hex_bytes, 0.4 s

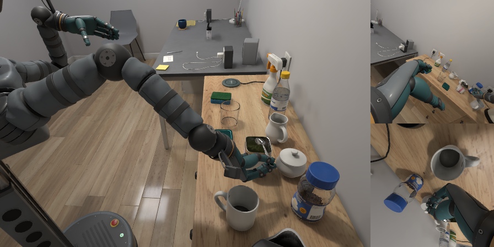R 192 452 396, 95 14 29, -11 99 -11, 0, tips 15 39 123, 24 50 125, 5 52 124, -10 41 57, -22 41 52. L -310 208 801, 67 49 -56, -67 6 -74, 96, tips 15 12 123, 21 -106 124, 4 -106 125, -13 -107 122, -28 -104 102. Camera 590, -4 61 79, 100 7 0

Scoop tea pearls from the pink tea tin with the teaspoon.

8687CF81E7DF79176CFFF8008008008008008008008008007F58137F1800800800800800800800800800000800800800800800800800800800800800800800800800
